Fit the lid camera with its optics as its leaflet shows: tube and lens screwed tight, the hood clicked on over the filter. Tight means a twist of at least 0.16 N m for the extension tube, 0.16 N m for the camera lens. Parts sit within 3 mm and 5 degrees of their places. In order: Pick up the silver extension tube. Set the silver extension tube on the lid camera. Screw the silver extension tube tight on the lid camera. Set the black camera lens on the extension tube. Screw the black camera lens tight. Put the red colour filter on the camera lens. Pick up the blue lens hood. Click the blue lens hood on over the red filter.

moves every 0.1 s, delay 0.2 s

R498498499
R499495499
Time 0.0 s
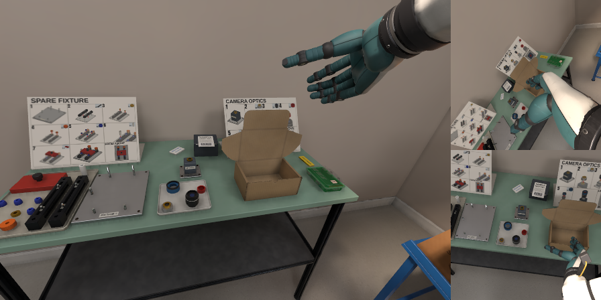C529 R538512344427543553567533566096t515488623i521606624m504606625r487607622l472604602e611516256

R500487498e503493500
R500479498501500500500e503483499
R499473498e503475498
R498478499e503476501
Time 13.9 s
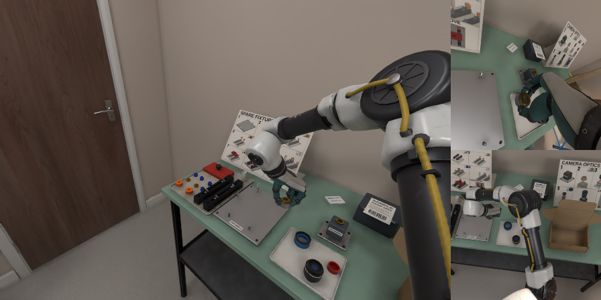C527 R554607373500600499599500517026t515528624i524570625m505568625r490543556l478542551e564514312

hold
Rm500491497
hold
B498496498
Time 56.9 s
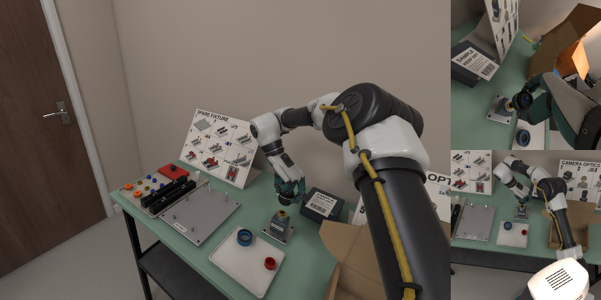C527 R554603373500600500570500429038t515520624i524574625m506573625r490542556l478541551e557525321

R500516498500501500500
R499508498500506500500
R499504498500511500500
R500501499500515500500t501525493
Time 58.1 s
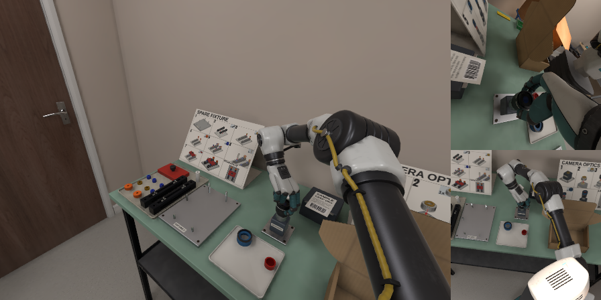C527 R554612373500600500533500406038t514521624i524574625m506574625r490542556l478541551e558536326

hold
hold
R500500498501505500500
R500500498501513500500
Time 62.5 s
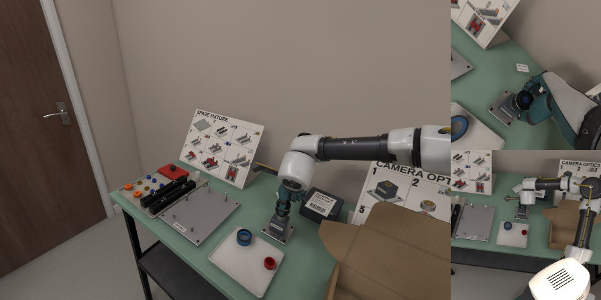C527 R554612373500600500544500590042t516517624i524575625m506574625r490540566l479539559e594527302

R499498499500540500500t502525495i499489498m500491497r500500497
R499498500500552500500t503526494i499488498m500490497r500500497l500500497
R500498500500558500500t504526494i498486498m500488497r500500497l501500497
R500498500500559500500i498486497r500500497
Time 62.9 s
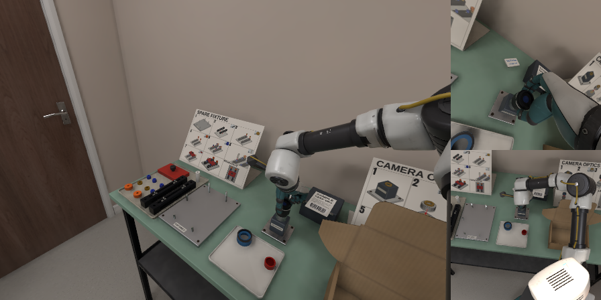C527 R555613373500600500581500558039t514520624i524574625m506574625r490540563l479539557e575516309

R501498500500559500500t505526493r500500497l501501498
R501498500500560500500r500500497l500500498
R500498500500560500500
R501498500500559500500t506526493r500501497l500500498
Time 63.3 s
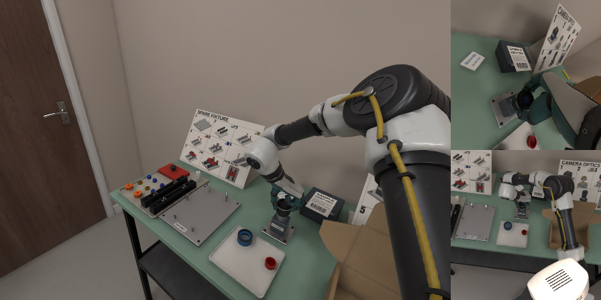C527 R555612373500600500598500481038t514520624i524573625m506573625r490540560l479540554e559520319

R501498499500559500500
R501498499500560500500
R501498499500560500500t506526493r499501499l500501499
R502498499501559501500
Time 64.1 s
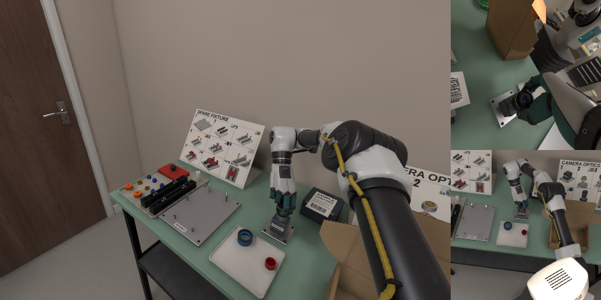C527 R554613373500600500476500403038t515520624i524574625m506573625r490542556l478541551e565540325

R502498497500561501500
R502498497500558501500t504520495i499490498m500492497
R502498497500549501500t501507499i500497499m500497499
R501498496501536501500t501499500i500501500m500501500
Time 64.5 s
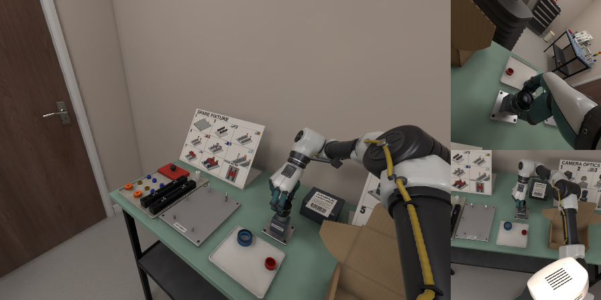C527 R555613373501600499413501451038t515520624i523574625m505573625r490543556l478542551e584539315

R500498497501520501500t501496500i500503500m500502500
Rt502495500i500504500m500504500
Rt501495500i500504500m501504500r500498504l500499504
R499498498t500497500i500501500r500499503l500499503
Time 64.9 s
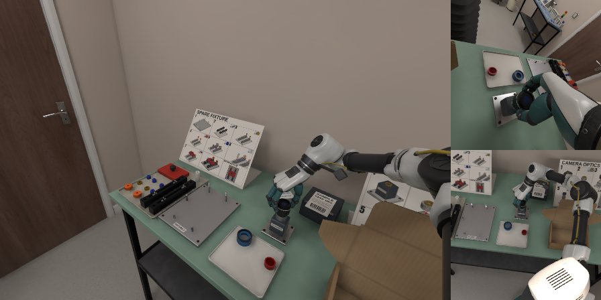C527 R554612373500600500402500482046t515517624i524578625m505577625r490543556l478542551e594542309

Rt500499500r500498506l501498505
Rr500499504l500500503
Rr500500504l500500503
R500498498500499500500r500500502l500500502
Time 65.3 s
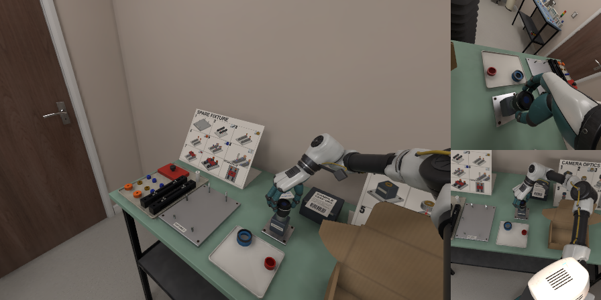C527 R554612373500600500402500482050t515514624i524579625m506579625r490541562l478540556e595542308

R500498498500492500500r500500502
R500498499500482500500r500500502l501500501
R499498499500468499500r500500502l501500501
R499498499500454499500
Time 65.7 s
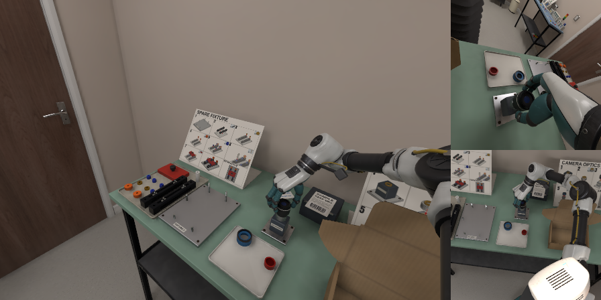C527 R555612373500600500404500471050t515514624i524579625m506579625r490541565l478540558e591540311

R498498499500445500500r500499501l500499501
R498498498500441500500
R498498498500441500500
R500498497500440500500
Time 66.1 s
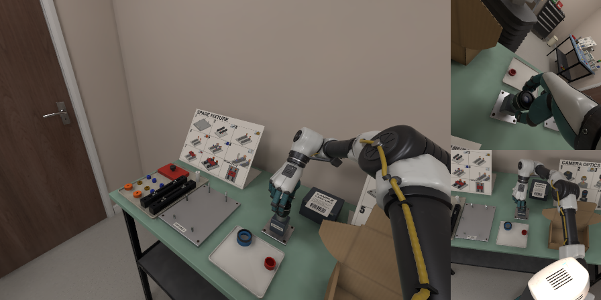C527 R555612373500600500445500417050t515514624i524579625m506579625r490540566l479539559e572540322

R500498497500440500500
R500498497500440499500
R500498498500440499500
R501497499500441499500
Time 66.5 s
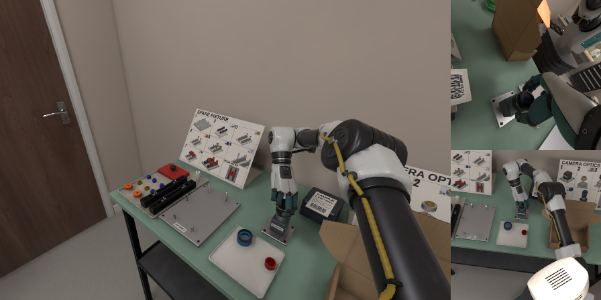C527 R554613373499600500523500403050t515514624i524579625m506579625r490540566l479539559e560537325

R501497499500441499500
R500497499501440499500
R500498498501440500500
R500497499501441500500
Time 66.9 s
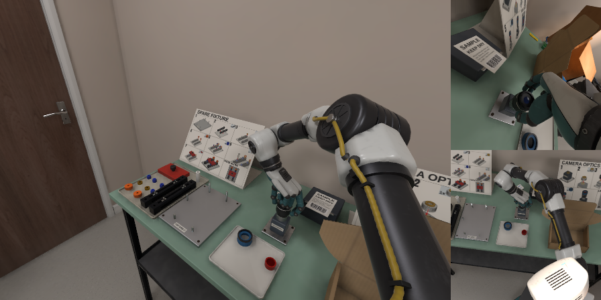C527 R555613373500600500587500450050t515514624i524579625m506579625r490540566l479539559e557525321

R500498499500441500500
R499498499500441500500
R499498498500442500500
R499498498501441500500
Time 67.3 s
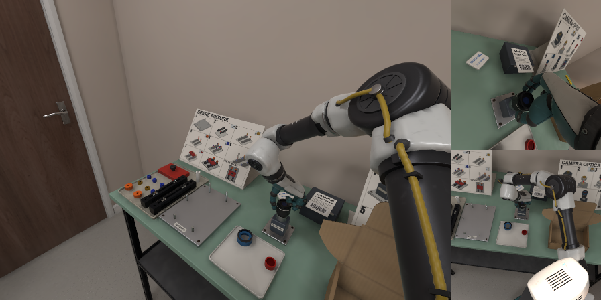C527 R555613373500600500596500529050t515514624i524579625m506579625r490540566l479539559e566516313

R500498498501448500500t500511500i500490500m500490500
R500498499501459500500t500507500i500497500m500497500r500500499
R499498499501474499500t500503500i500497500m500497500
Rt500505499i500496499m500498499
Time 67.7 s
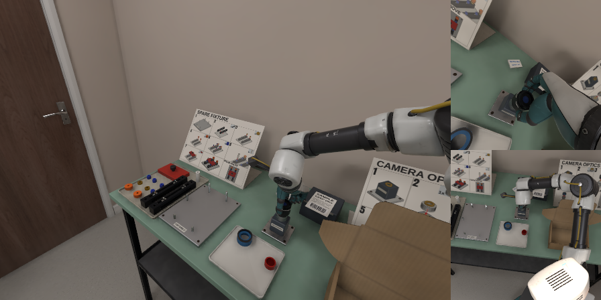C527 R555612373499600500553501585042t516518624i524575626m506574625r490540566l479539559e591524303

R499499499500505500500t500515497i499491498m500492498r500501498l500501498
R499499499500518500500t501524494i499487497m500488496r500500497l501500497
R499498499500533500500t502525494i498486498m500488497r500500497l501501497
R499498499500546500500t502525494i498486498m500488497r500500497l501501498
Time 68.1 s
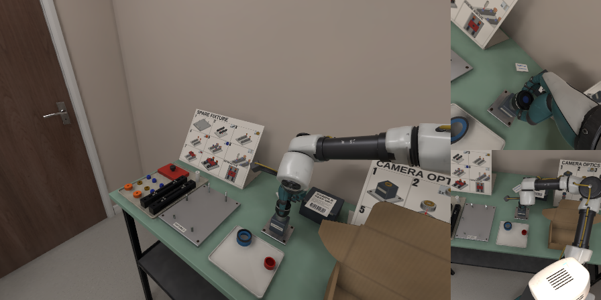C527 R554612373500600500553500585039t515520624i524574625m506573625r490540564l479539558e590524303

R499498500500556500500r500500497l501500498
R499498500500558500500r500500497l500500498
R500498499500559500500t504526493r500500497l500500498
R500498499500560500500
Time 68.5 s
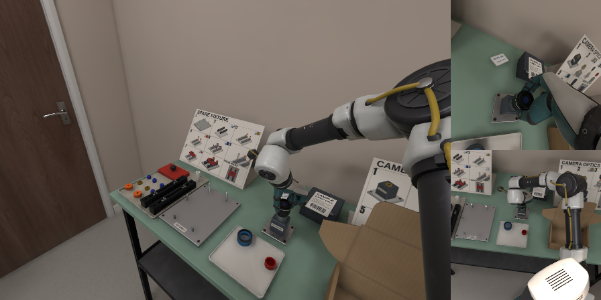C527 R555612373500600500595500531039t513520624i524573626m506573625r490540560l479540555e566516313

R500498499500560500500r500501498l500501498
R500498499500559501500
R501498499500559501500
R501498499500559501500t505525494m499488496r499501499l500501499
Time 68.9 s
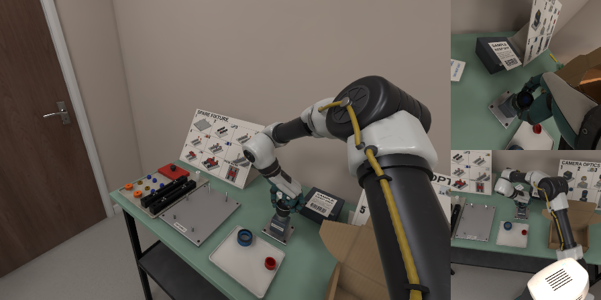C527 R555612373501600500588499452038t514520624i524574626m506573625r490541558l479541552e556524321

R501499499500559500500
R501498499500560501500
R502498499501560501500r500501499
R502498498501559501500
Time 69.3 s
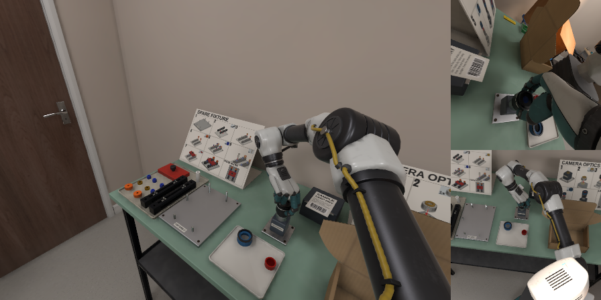C527 R554612373501600500525499403038t516520624i524574626m506573625r490542557l478542551e558537326

R502498498501560500500
R502498498500560501500
R502498498501560501500
R502498497501559501500
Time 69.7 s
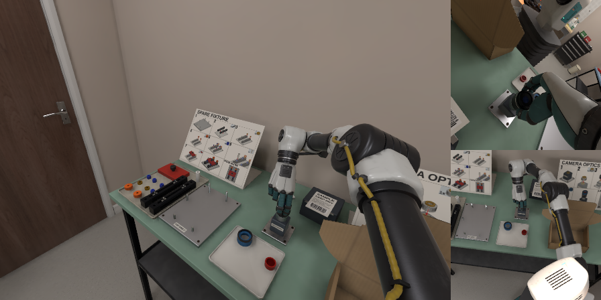C527 R554612373501600499447500415038t516520624i524574626m505573625r490542556l478542551e571540323

R502498497501553500500t502513498i499493499m500494499
R501498497501542501500t501500500i500499500m500499500
R500498497501527501500t501498500i500502500m500502500
Rt501496500i500504500m500504500
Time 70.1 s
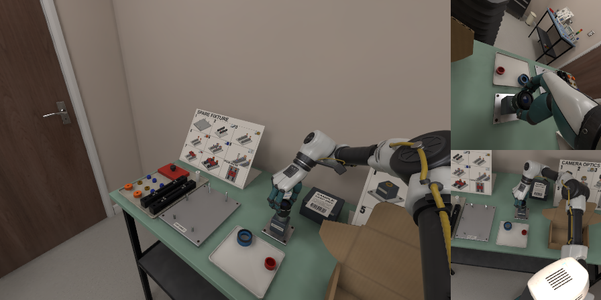C527 R554612373501600499404500471040t514519624i524575626m505574626r490542556l478542551e591540311

R500499498501496500500t501495500i500505500m500505500r500499502l500499501
R500499499500482500500t500496500m501505500r500497503l500500503
R499498499500467500500t500499500i500501500m501502500r500499506l500499504
R499498499500453500500m501500500r500499504
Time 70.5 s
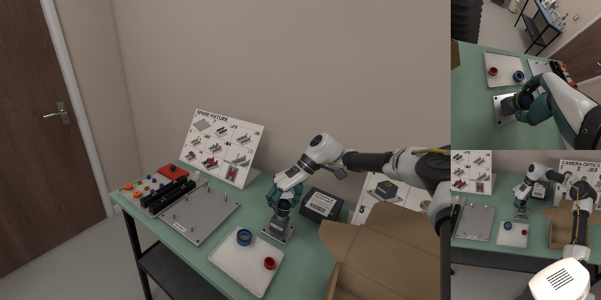C527 R554612373500600500404500471051t515514624i524580626m505579626r490541558l478541553e591540311

R498498498501445500500l501497504
R498499498500442500500r500500502l501498503
R499498498500441500500r500500502l501499503
R500498498500440499500r500500502
